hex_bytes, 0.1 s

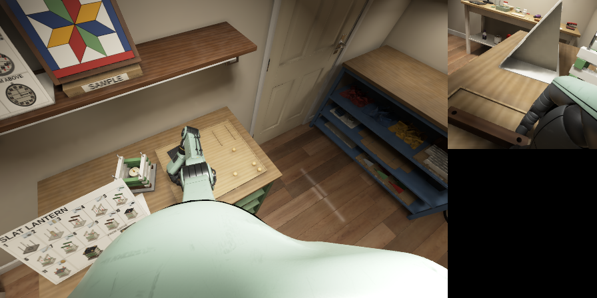R -214 905 396, 18 93 -32, -87 0 -49, 5, tips 20 38 149, 21 72 150, 8 53 89, -13 49 79. Base. Camera 936, 0 83 55, 100 0 0

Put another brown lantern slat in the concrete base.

800800800800800800FFF80C8347F080C7D27E98008007F38008007F3800800800
